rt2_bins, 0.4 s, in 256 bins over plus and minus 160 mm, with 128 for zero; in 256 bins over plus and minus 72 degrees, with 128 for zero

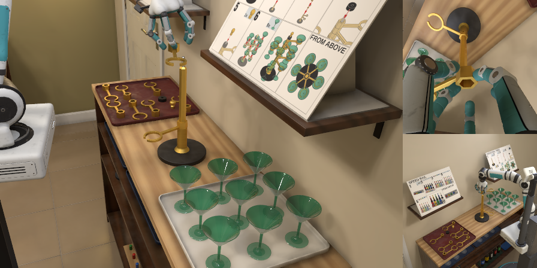R 554 157 1247, 25 -15 -96, 97 -2 26, 69, tips 0 -39 146, 20 -7 148, 26 36 146, -26 36 147, -21 -8 149. Base. Camera 351 -1014 1587, 21 85 -49, 97 -23 4

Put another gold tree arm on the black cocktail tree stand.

0 143 106 134 130 129 127 142 128 128 128 128 128 128 128 128 128 128 128 128 128 128 128 128 128 128
